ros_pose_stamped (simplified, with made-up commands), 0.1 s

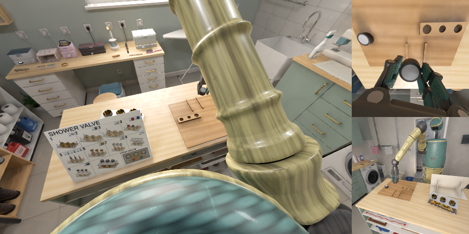R 761 -394 1039, 23 -1 -97, 25 97 5, 47. Base. Head -16 50. Camera 124 -21 1615, 61 -17 -77, -27 -96 0
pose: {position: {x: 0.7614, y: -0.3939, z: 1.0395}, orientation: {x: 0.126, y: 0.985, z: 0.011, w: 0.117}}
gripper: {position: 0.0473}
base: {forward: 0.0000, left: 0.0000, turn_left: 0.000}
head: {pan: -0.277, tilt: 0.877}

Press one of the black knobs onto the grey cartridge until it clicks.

pose: {position: {x: 0.7744, y: -0.3568, z: 1.0489}, orientation: {x: 0.141, y: 0.971, z: 0.027, w: 0.192}}
gripper: {position: 0.0375}
base: {forward: 0.0000, left: 0.0000, turn_left: -0.001}
